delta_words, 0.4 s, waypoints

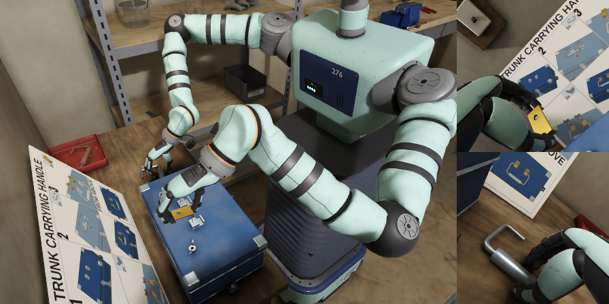R -226 667 681, 1 99 -13, -95 -3 -30, 29, tips 12 19 104, 18 60 105, 4 60 105. L -94 443 347, -16 99 -6, 85 17 50, 35, tips 13 -14 105, 20 -62 105, 6 -62 105. Base. Camera 690, -1 65 76, 100 2 0

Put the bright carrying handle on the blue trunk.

R right 1 down 8 tipaway 0 close 3t500503500i500498500m499500500 L right 0 close 15t501491499i499505499m500503499 B500500500
